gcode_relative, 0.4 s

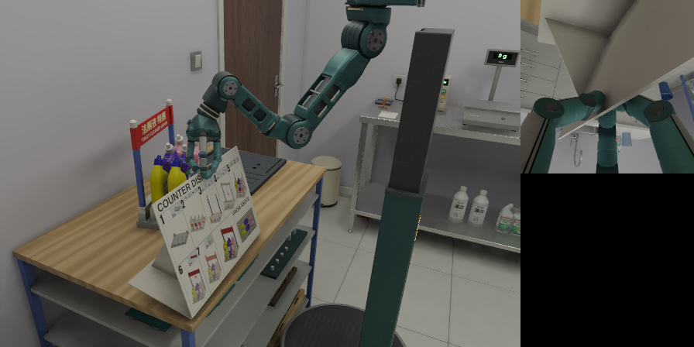R 355 458 296, -29 48 -83, -96 -11 27, 0, tips 0 -11 152, 6 4 152, -4 2 151. Base. Camera -186 1234 718, 40 -82 -41, -90 -44 2

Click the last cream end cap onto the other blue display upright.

G91 G1 X9.6 Y-75.4 Z-0.1 A-0.3 B-0.1 C3.8 S19.4
